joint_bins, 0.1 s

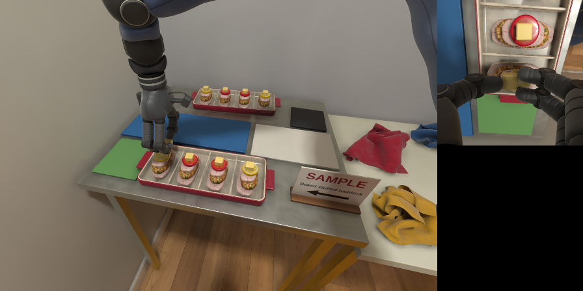R joints 125 9 -105 114 -68 28 29, 583 124 95, 0 -1 -100, -97 25 0, 18, tips 0 -21 158, 15 19 161, -15 19 160. Torso joints 531. Base. Head -2 41. Camera 140 -6 474, 75 -3 -66, -4 -100 0

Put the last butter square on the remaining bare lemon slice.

126 126 128 128 130 126 129 25 128 128 128 128 128 128 128 128 128 128 128 128 128 128 128
